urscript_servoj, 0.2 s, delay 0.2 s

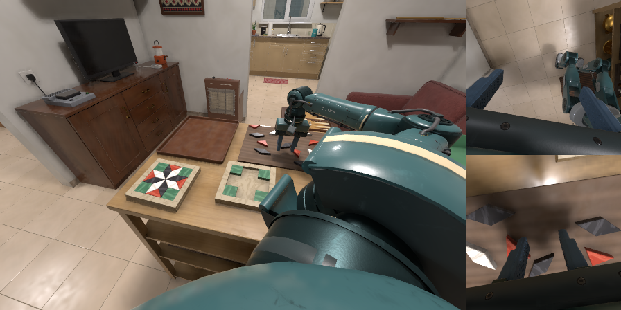R joints 109 109 -111 95 -96 87 -135, 265 -615 53, 2 0 -100, 85 53 1, 44. L joints 24 121 11 108 132 -112 22, 262 402 379, 0 0 -100, 0 -100 0, 110. Torso joints 371. Base. Head -50 40. Camera 84 -65 468, 49 -59 -64, -77 -64 0
servoj([1.9072, 1.9020, -1.9289, 1.6568, -1.6793, 1.5244, -2.3590]) # right
rq_move(154) # right
servoj([0.4124, 2.1172, 0.1853, 1.8813, 2.2988, -1.9462, 0.3885]) # left
rq_move(0) # left
set_torso([0.371])
set_base([0.000, 0.000, 0.0000])
set_head([-0.8741, 0.6995])

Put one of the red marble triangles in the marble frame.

servoj([1.8901, 1.9023, -1.9160, 1.6441, -1.6731, 1.5245, -2.1218]) # right
servoj([0.4121, 2.1178, 0.1859, 1.8804, 2.2992, -1.9467, 0.3881]) # left
set_base([0.000, 0.000, -0.0001])
